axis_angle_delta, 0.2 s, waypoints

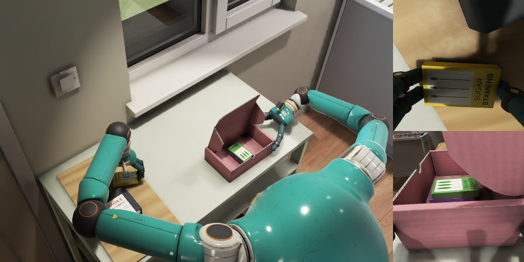R 463 -249 46, -11 95 -31, 99 11 0, 126, tips 0 -76 144, 12 75 145, -12 74 146. L 564 259 44, 4 -1 -100, 36 93 1, 78, tips 0 50 146, 12 -45 147, -12 -45 147. Base. Camera -262 546 1242, 54 -38 -75, -55 -83 2

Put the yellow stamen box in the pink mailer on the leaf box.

right position: 0.0 0.0 0.0; gripper: 11.8; thumb: 0.0 2.3 0.6; index: 0.0 -1.6 0.5; middle: 0.0 -2.2 0.6
left position: -1.7 -2.5 2.3; rotation: 0.10 -0.20 0.98 2.5; gripper: 6.3; thumb: 0.0 -0.9 0.0; index: 0.0 0.8 0.0; middle: 0.0 0.9 0.0
base: 0.0 0.0 0.0
